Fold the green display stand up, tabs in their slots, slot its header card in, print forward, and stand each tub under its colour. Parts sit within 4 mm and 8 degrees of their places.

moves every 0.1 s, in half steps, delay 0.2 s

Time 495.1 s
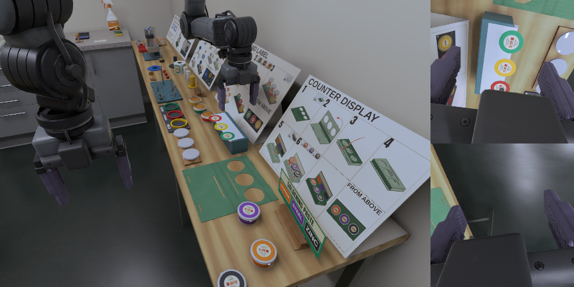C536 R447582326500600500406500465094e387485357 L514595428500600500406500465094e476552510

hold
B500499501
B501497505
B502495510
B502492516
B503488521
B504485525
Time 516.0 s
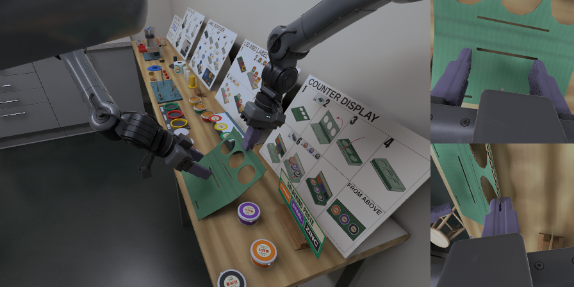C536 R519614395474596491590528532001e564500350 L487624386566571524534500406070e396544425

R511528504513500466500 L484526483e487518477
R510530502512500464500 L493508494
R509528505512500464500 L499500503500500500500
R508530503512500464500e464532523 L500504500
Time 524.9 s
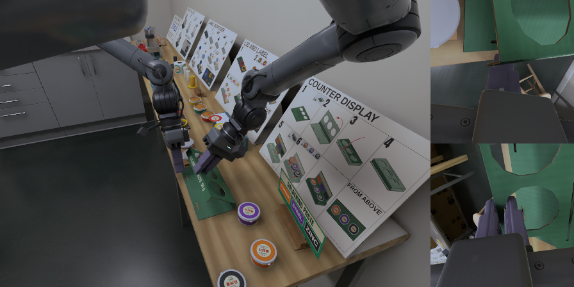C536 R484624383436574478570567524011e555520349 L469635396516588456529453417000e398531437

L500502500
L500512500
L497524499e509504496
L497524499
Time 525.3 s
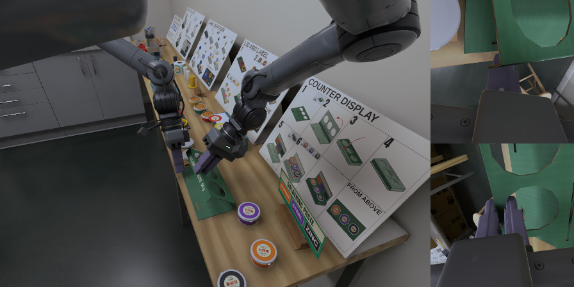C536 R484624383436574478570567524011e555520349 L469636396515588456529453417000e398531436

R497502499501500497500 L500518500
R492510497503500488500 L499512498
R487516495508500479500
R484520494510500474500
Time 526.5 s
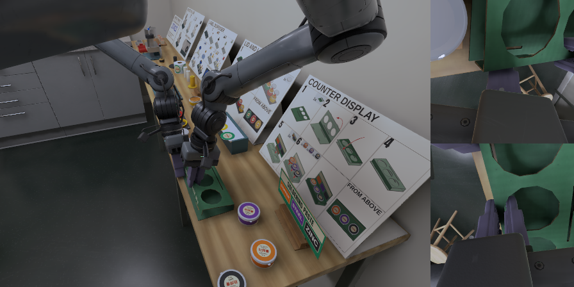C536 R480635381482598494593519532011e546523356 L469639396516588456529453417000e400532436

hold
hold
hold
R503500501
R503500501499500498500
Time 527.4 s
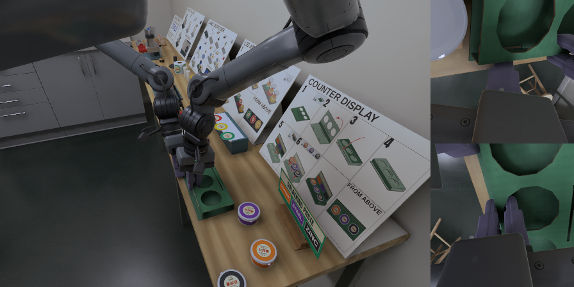C536 R480637381490599497594510533011e542523358 L469639396516588456529453417000e400532436

R500506500
R499506498
R499506498
R499508498
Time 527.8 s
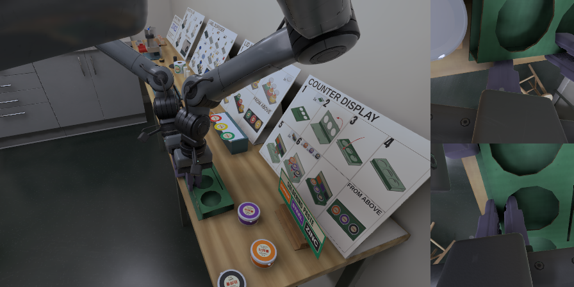C536 R480638381495600499594505533011e540524359 L469639396516588456529453417000e400532436

hold
hold
R499504498
R499502498499500498511
hold
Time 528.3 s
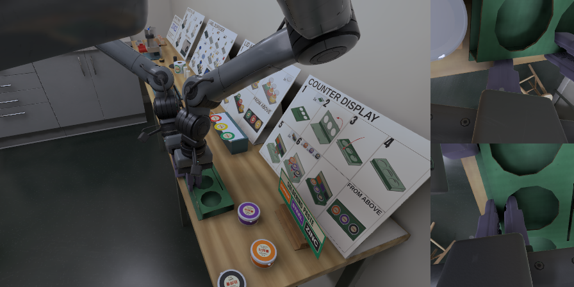C536 R480638381495600499594506533011e540524359 L469639396516588456529453417000e400532436

hold
hold
hold
L497506499
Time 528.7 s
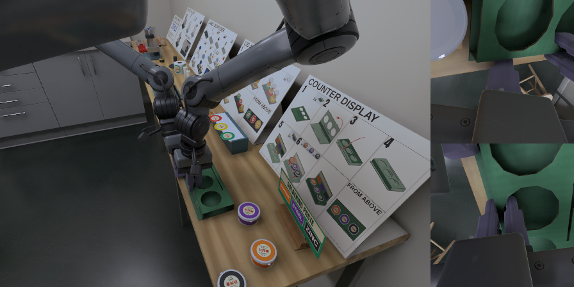C536 R480638381495600498594505533012e540525359 L469639396516588456529453417000e400532436

R501494497500500500508 L497502497500500500540
R505460496 L492474493504500498540
R513428490e538456502 L489448485507498497540
R538432476500502500500e554454489 L502456486516496491540
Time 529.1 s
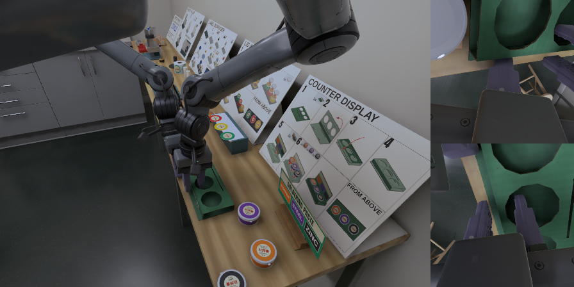C536 R481634381495600498594505533030e542523359 L468637395516589456529454416000e397531436

R565454459501504497500e567460469 L515482484523494483540
R579468447500506496500 L522494477526494479540
R577472447 L522496481527494481537
R576474450501504497500 L526496484527492481500
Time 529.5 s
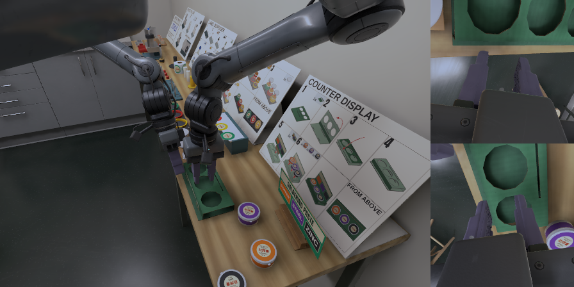C536 R493622373497600499595503530030e555514353 L470631391528592471528464411048e390530437

R580476448500506496500e561464441 L525494482528492479500
R579476447500506496500e558460439 L524494480528494479500
R577474452501504497500e556464426 L523494483527494481500e499520483
R578474449501504497500e554478401 L525494482526492479500e507522481
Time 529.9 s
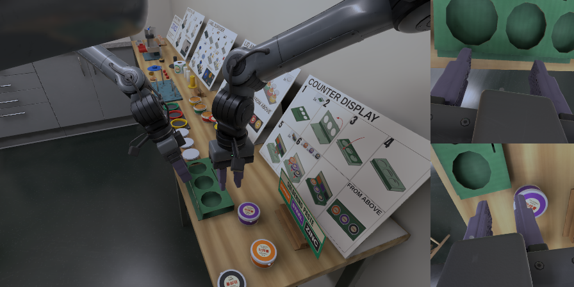C536 R510617362499600500596501527030e569506340 L475630388543590492528479406070e387535433

R578476449500506496500e547478395 L524494480528492479500e516526477
R579476447500506496500e539472397 L520496482528492480500e530530475
R573476453500504496500e530480392 L520498486527494481500
R544486471 L516510491518496485500
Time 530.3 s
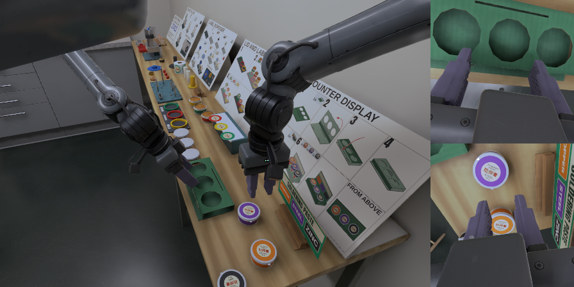C536 R527611350502600501597498523030e580500317 L480628384555582513531494405070e390540428

R513496490 L508522494509498491500
L503524501505498498500
L502520499
hold
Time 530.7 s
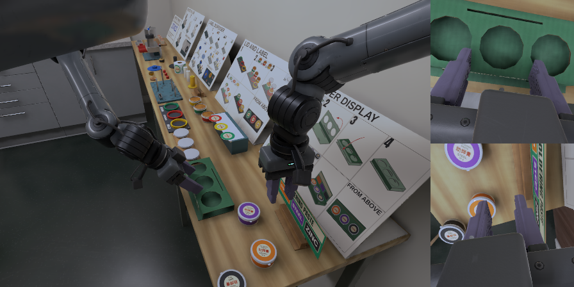C536 R533609347503600501597497522030e581499308 L482632382560577521533500406070e396545424

R500502500
hold
hold
R539498509
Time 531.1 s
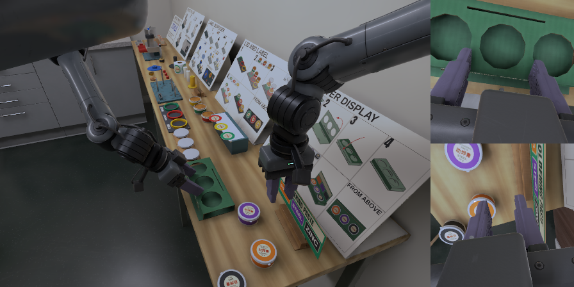C536 R533609347503600501597497522030e581499308 L483633382560577522533500406070e396545423

R573500515
R568514513
R536530508
R515540504
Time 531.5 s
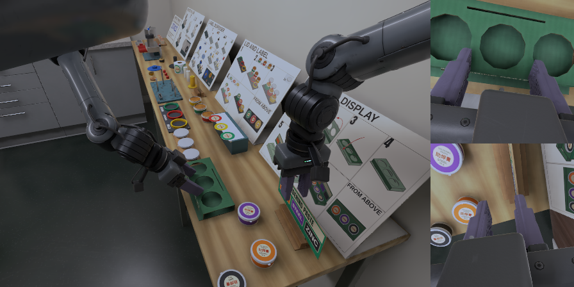C536 R543609349503600501598497522030e582497304 L483633382560577522533500406070e396545423

R506540499
R502524499
R500508500
hold
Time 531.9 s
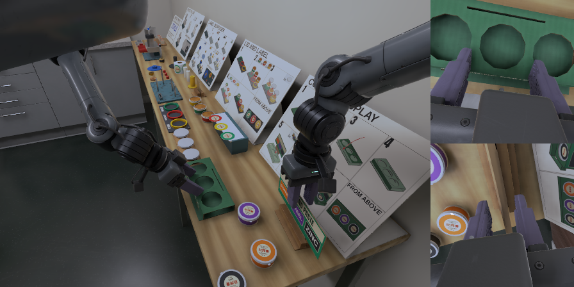C536 R546617349503600500597497522030e582500304 L483633382561577522533500406070e396545423

R499500498502500499470
hold
hold
hold
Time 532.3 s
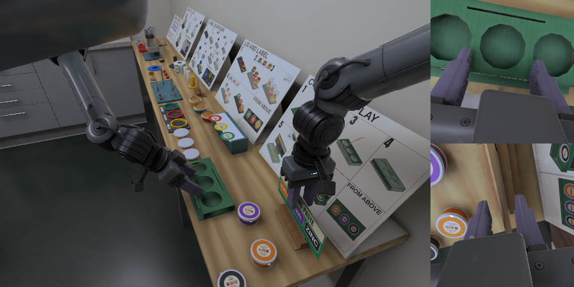C536 R546618349503600501597496522029e581500304 L483633382560577522533500406070e396545423

hold
hold
R500492500
R498458501e505476496
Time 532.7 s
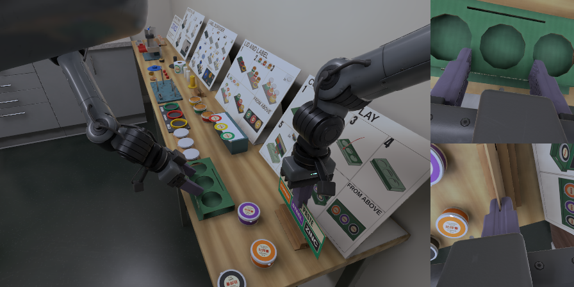C536 R546618349503600501597496522001e581500304 L483633382560577522533500406070e396545423

R490426507498500501500e508462499
R469438527497498508500e503474525
R444466550494496516500
R430490565493494519500
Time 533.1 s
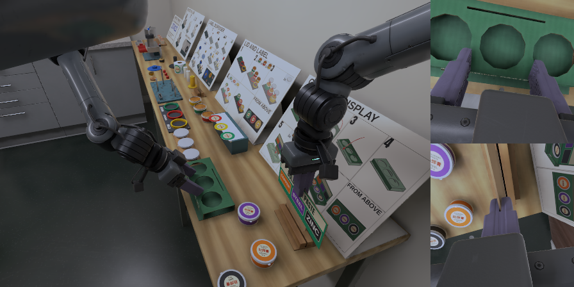C536 R543606352501600501597499523001e582495305 L483633382560577522533500406070e396545423

R428500570493494519500
R428504568494494520500e475518581
R427506566496494520500e472514579
R428506568496494520500
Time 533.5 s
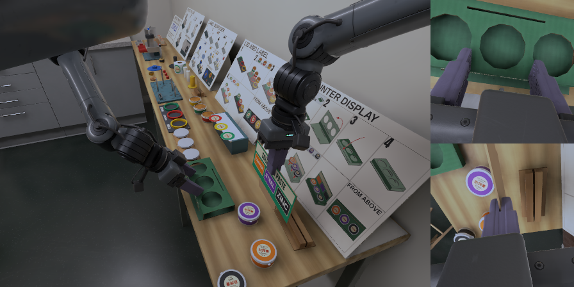C536 R527605367487599495595514526001e579498323 L483633382561577522533500406070e396545423

R428504568494494520500
R428504568493496519500
R432508564495496518500
R451524547498496514500
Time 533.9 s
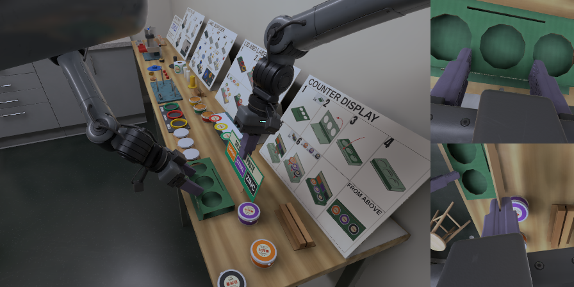C536 R513606380474596491592528529001e573501335 L483633382560577522533500406070e396545423

R472538526499498507500
R487528510
hold
hold
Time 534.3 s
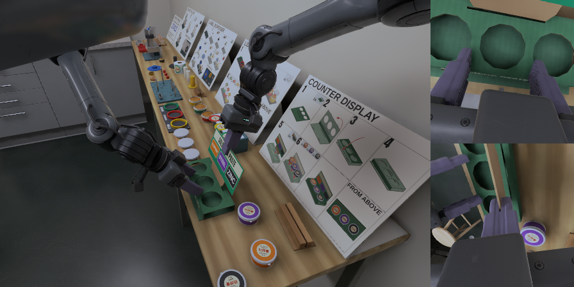C536 R503612390466593488588536530001e564508347 L483633382561577522533500406070e396545423

R502500499
R502502499
R506508499501498502500
R509514500
R507514501500498500500
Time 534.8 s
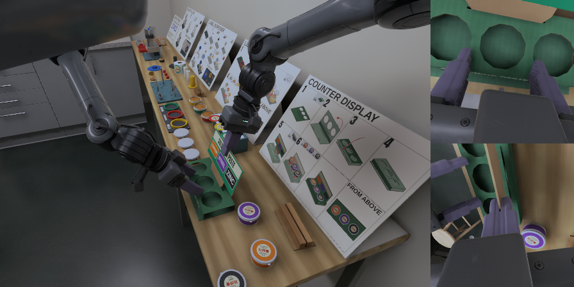C536 R504613390466593488588536531001e564509346 L483633382561577522533500406070e396545423

R500508500
R497502499503500497500
R499498498504500494500e502492504
R499498498504500489500
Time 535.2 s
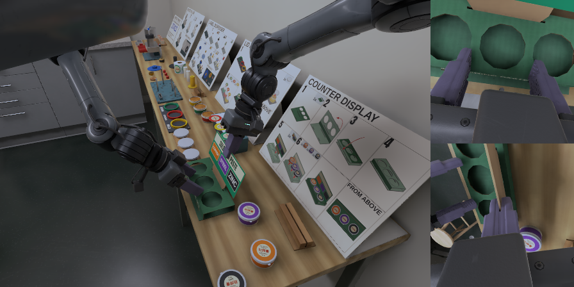C536 R505615390467594489588535532001e563509346 L483633382560577522533500406070e396545423

R497498499505500487500
R500498500505500487500
R500498500505500487500
R497500499506500484500
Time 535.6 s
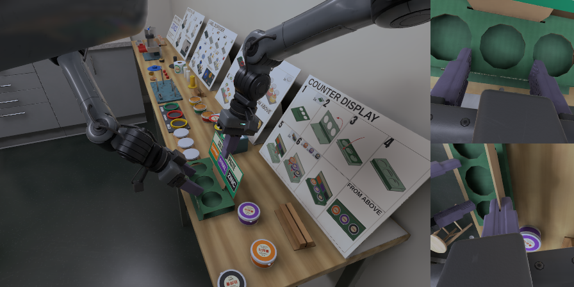C536 R504614389474596492590527533001e563508348 L483633382561577522534500406070e396545423

R494500496507500481500
R489504496507500481500
R489506494506500484500
R494504496504500489500
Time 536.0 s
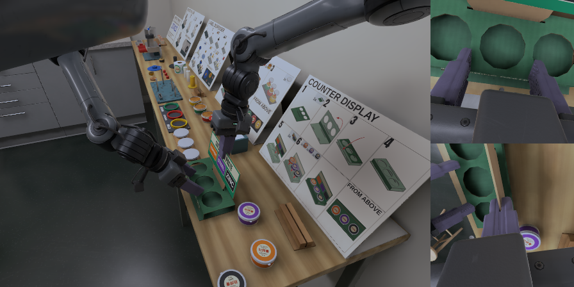C536 R501614389485599496593516534001e561508351 L483633382561577522534500406070e396545423

hold
hold
R499508498501500497500 L502508499500500500500
R497518497 L504508500500498500500
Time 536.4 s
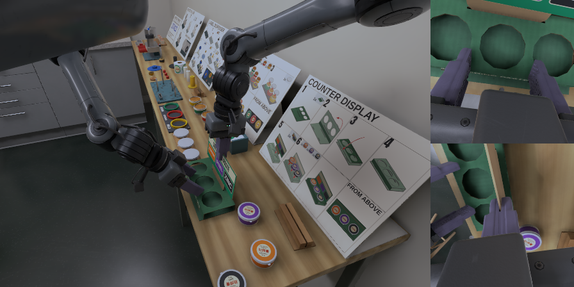C536 R500615388489599497593511534001e559509352 L483633382561577522534500406070e396545423

R497522497
R497518497501500497500 L504506500
R494512496503500492500 L503502501
R491506495505500487500 L503496501
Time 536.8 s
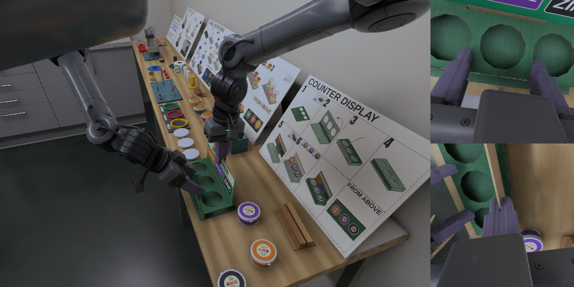C536 R500618388490600498593510534001e558511352 L483633382561576522534500406070e396546422

R491504495506500484500 L503486501
R492504497505500487500 L502480499
R497502499 L500486500
R503502501501500502519
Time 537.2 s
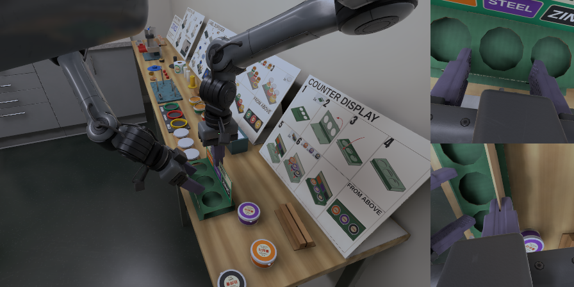C536 R498619387501600501594498535001e553512356 L484630382560577522534500406070e396545423

Re504494498
hold
R500502500500500500500
hold
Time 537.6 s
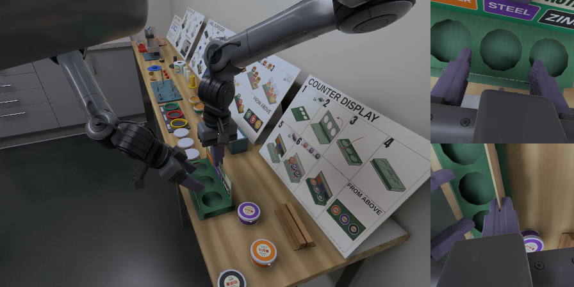C536 R498619388500600501594499535009e554511356 L484629382560576522534500406070e396545423

hold
R500496500 L495498502498500501524
R502472499 L468494517498500505500e477482522
R501450497500498500540 L438488533498500510500e454466534
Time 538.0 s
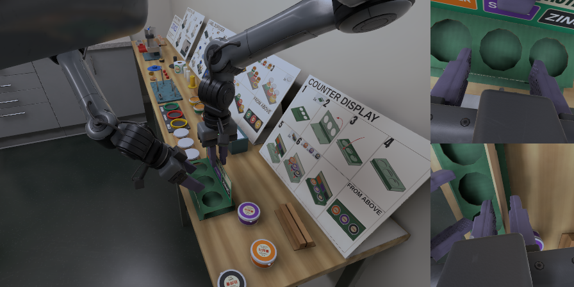C536 R498619387500600501594499535020e554511356 L483629382560577522534500406070e395544424

R502454481500488500540 L423484539496500511500e437458535
R503470459500478500540 L423482537496500511500e433454531
R508486439500472500540 L425484534496500511500e433452526
R507496433498466501540 L424484537496500511500
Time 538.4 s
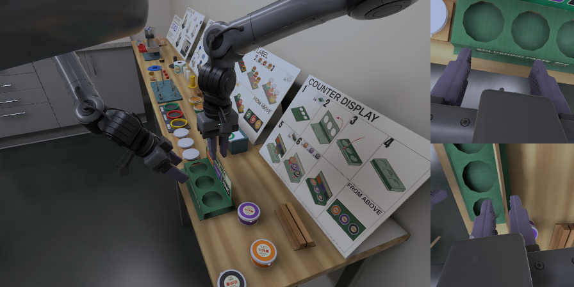C536 R499610383500600501590499543031e558506355 L468626390554582520535500406070e383536431

R507500433497464499500 L423484537496500511500e417454505
R504500432500464500500 L430484534496500511500e421456501
R506500431500464500500 L457492522
R508500430499464498500
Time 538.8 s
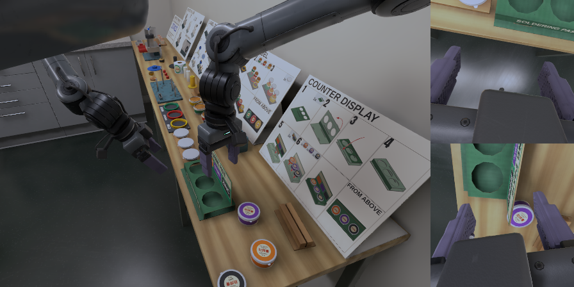C536 R500609368500600501576500565071e563505349 L451622398547586518535500406094e366525433

R509500432500466500500 L502500499
R506502431498466501500
R506504431497466499500e518516463
R506508431499466498500e518528452
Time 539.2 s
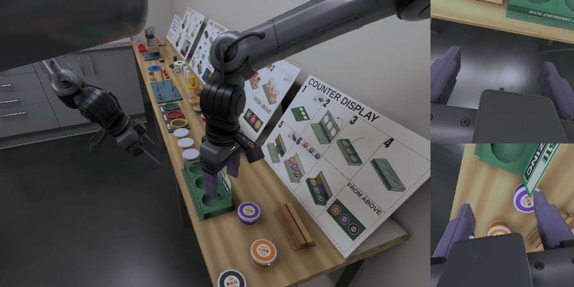C536 R501609352500600500556500583071e567505343 L450622399547587517534500406094e364524434

R505520419498472495500e509550443
R504532408495482489500e498572437
R502538403493486485500e487572453
R504540404495486485500e481564458
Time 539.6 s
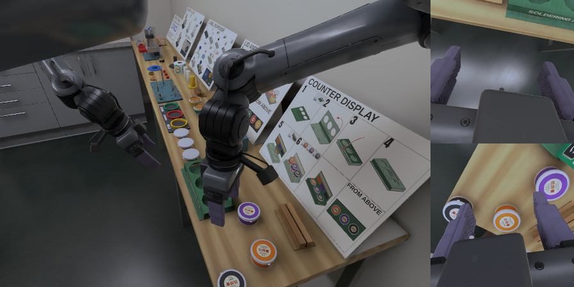C536 R502613335504600498537500593071e569515331 L450622399547587517534500406094e365524434

R506542407495486485500e481562454
R503538411496486486500e477552464
R501522445499490492500e484530485
R501508482e494510496
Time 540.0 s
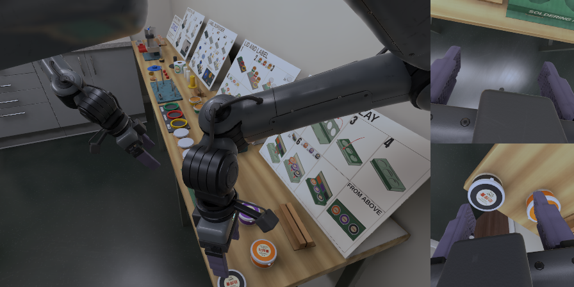C536 R503622314515599496527500596071e565529322 L450622399547587517534500406094e365524434

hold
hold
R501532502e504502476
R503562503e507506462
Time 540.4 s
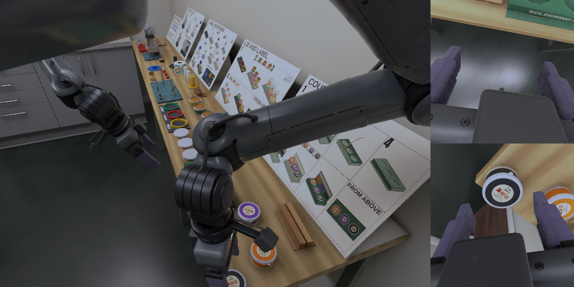C536 R503623312517599496525500597071e564530321 L450622399547587517534500406094e365524434

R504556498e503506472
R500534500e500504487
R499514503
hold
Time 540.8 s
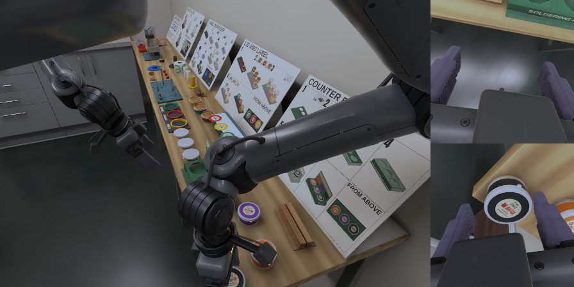C536 R504634312517598496525500597071e565531316 L450622399547587517535500406094e365524434

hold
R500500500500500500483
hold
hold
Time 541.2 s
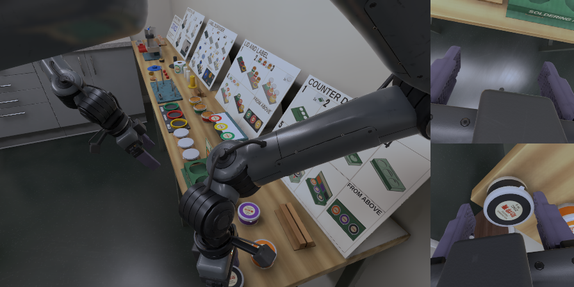C536 R504634312517599496525500597071e565531316 L450622399547587517535500406094e365524434

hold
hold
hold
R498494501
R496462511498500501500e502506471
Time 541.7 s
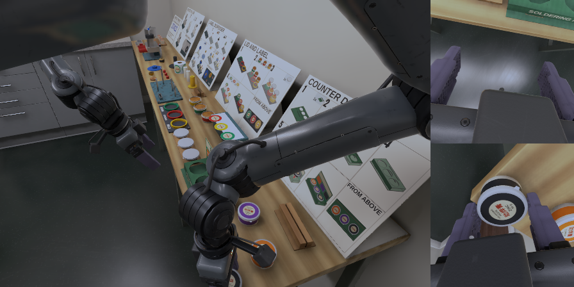C536 R504634312517599496525500597057e565531316 L450622399547587517535500406094e365524434

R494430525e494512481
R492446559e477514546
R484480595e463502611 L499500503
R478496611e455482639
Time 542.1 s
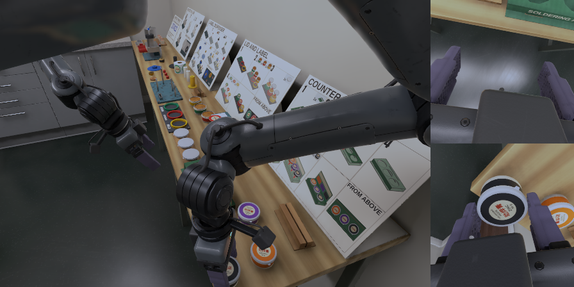C536 R502624318516599495525500597057e563533316 L450622398547587517534500406094e365524434

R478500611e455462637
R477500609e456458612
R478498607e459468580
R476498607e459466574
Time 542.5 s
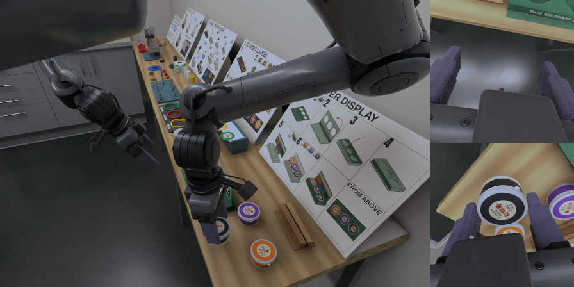C536 R498624339517598495525500597057e556529339 L450622399547587517535500406094e364524434

R477502605e457470566
R482510587e464486541
R491518561e473500519
R496516530
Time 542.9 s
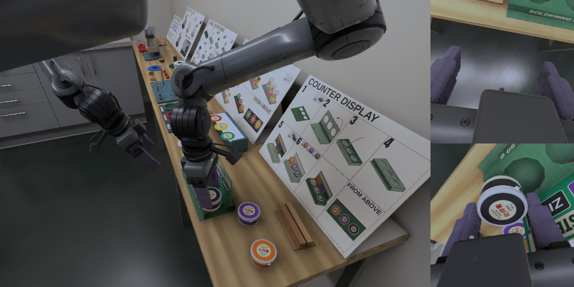C536 R493625365517598495525501597057e545521358 L450622399547587518535500406094e364524434

R498506510
R500500500
R502500499502500499500
hold
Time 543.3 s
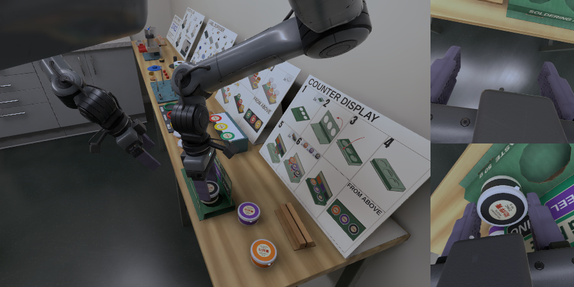C536 R492627369516599495525501597057e543522359 L450622399547587517535500406094e365524434

hold
R507500497
R513504494
R511520495
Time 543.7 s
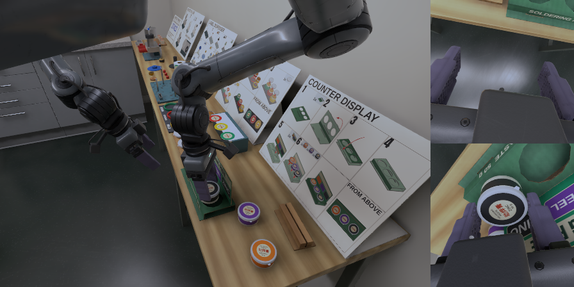C536 R493627368517599496526500597057e544522358 L450622399547587517534500406094e365524434

R504534498
R500530500
R500520500500502500507
hold
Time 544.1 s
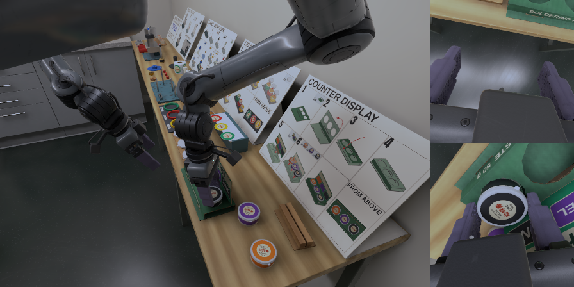C536 R494632368517598496526500597057e544524356 L450622399547587517535500406094e365524434

hold
hold
hold
hold
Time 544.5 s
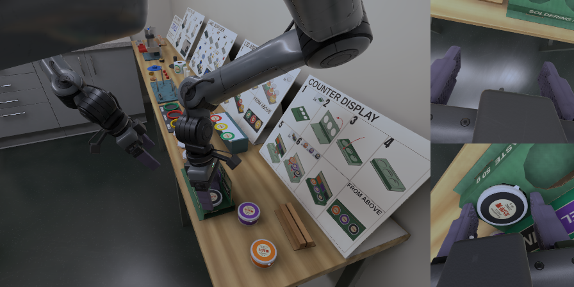C536 R494633368517598495526500596064e543525356 L450622399547587517535500406094e365524434

R500498500
R498478501
R497460499500498500507
R499460487500486500500
R497468473500476500500
R497480464500468500500e505486506
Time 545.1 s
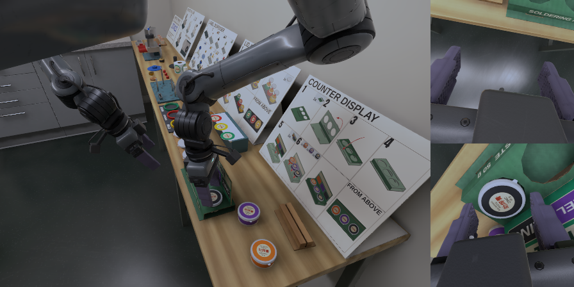C536 R494628367517599496524500597064e545522357 L450622399547587517534500406094e365524434

R499490463500464500500e502488505
R504496465500462500500
R508498464498462501500
R511498466499462498500
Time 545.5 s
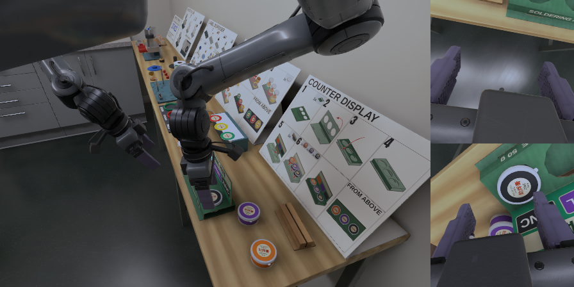C536 R494624360517599501499500600071e547519357 L450622399547587517534500406094e364524434

R514498472500462500500e520500482
R517498475500462500500e537510461
R523500474500464500500e543516445
R524500476500464500500e548514436
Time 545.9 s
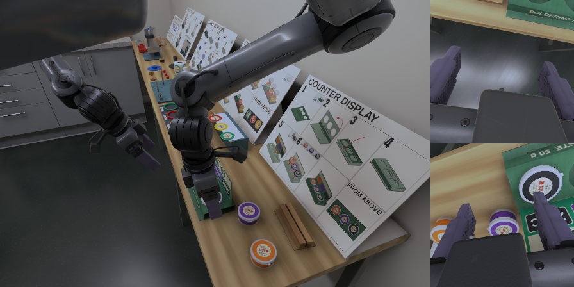C536 R496623353516599505470500595071e552520353 L450622399547587517535500406094e364524434

R526500479500462500500e548508432
R527500483500462500500e547502430
R527500488500462500500e547496430
R530500493500462500500e544490432
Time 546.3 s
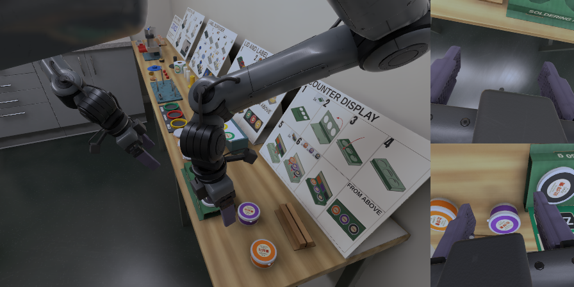C536 R502623348514599509444500583071e562522338 L450622399547587517534500406094e365524434

R531500497500462500500e542484433
R536500506500460500500e539478436
R537500514501460502500e532476439
R535500519501462502500e525476453
